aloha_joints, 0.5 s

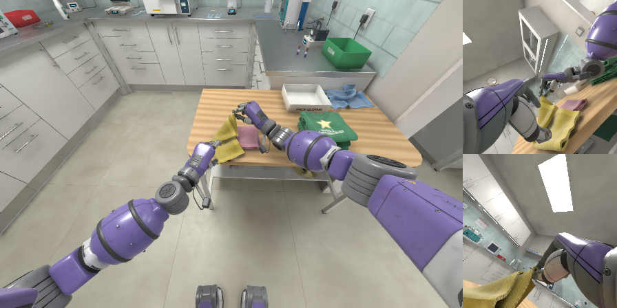R joints 81 23 -81 50 39 42 26, 687 -18 917, 62 67 -41, 27 31 91, 0, tips 15 38 125, 16 53 126, 6 45 63, -10 43 56. L joints 33 36 -44 113 -48 -24 79, 513 50 873, 69 -32 -65, -59 26 -76, 32, tips 15 -14 125, 15 -79 125, 6 -44 74, -10 -40 66. Torso joints 434. Base. Head 0 52. Camera 161 0 1310, 62 0 -78, 0 -100 0
[0.574, 0.620, -0.762, 1.967, -0.840, -0.422, 1.383, 0.34, 0.015, -0.014, 0.125, 0.015, -0.079, 0.125, 0.006, -0.044, 0.074, -0.010, -0.040, 0.066, 1.410, 0.410, -1.417, 0.868, 0.687, 0.729, 0.462, 0.00, 0.015, 0.038, 0.125, 0.016, 0.053, 0.126, 0.006, 0.045, 0.063, -0.010, 0.043, 0.056, 0.434, 0.000, 0.000, 0.000, -0.002, 0.902]

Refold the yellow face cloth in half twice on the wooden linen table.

[0.521, 0.357, -0.627, 1.772, -1.220, -0.351, 1.535, 0.19, 0.015, -0.026, 0.125, 0.015, -0.071, 0.125, 0.006, -0.043, 0.074, -0.010, -0.041, 0.066, 1.410, 0.409, -1.417, 0.867, 0.687, 0.729, 0.462, 0.00, 0.016, 0.051, 0.121, 0.018, 0.039, 0.121, 0.006, 0.044, 0.063, -0.010, 0.043, 0.056, 0.434, 0.000, 0.000, 0.000, -0.001, 0.902]
